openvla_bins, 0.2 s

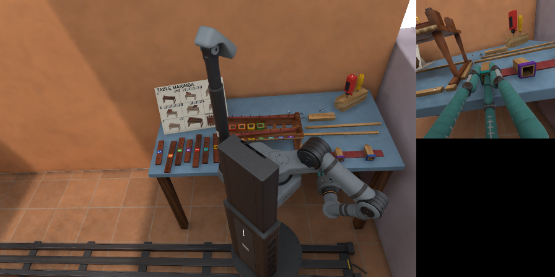R 592 104 1556, 7 -75 66, 78 -38 -50, 26. Base. Camera 1329, -15 -67 -73

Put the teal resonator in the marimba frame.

128 128 128 128 128 128 0 128 128 128
